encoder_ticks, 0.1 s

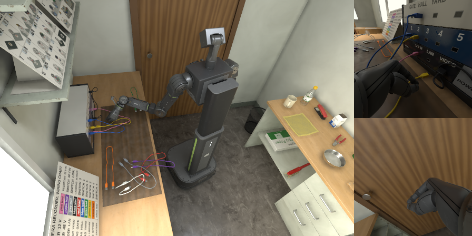R joints -8 12 2 128 21 -51 75, 500 -181 201, 56 74 -37, 76 -64 -11, 0, tips 11 33 104, 16 41 105, 5 36 57, -8 34 51, -18 34 46. L joints 13 9 46 81 -51 -70 123, 338 656 46, 35 59 -73, 86 -51 0, 0, tips 12 -34 103, 15 -42 105, 5 -37 57, -8 -35 51, -18 -33 46. Torso joints 809. Base. Camera -759 769 1282, 53 -37 -76, -49 -87 8
1954,2182,2073,3509,2288,1462,2901,0,11,33,104,16,41,105,5,36,57,-8,34,51,-18,34,46,2191,2154,2575,2975,1467,1248,3448,0,12,-34,103,15,-42,105,5,-37,57,-8,-35,51,-18,-33,46,809,0,0,2048

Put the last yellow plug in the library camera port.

1954,2182,2073,3509,2288,1462,2901,0,12,37,102,16,42,104,5,36,57,-8,34,51,-17,34,46,2201,2184,2602,2958,1497,1218,3393,0,12,-38,102,16,-44,104,5,-37,57,-8,-35,51,-17,-33,47,809,0,0,2048
